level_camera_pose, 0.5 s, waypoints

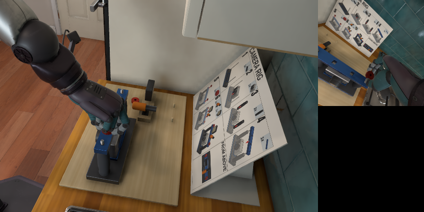R -74 445 400, 1 100 0, 99 -1 -10, 21, tips 15 30 124, 24 65 125, 6 66 124, -10 42 56, -22 42 51. Camera 643, 7 68 73, 99 -10 0
R482611350501600500599499490021t500500500i500500500m500500500r500500500l500500500

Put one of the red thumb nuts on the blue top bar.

R478614347500600500599500487006t501517495i499492498m500491497
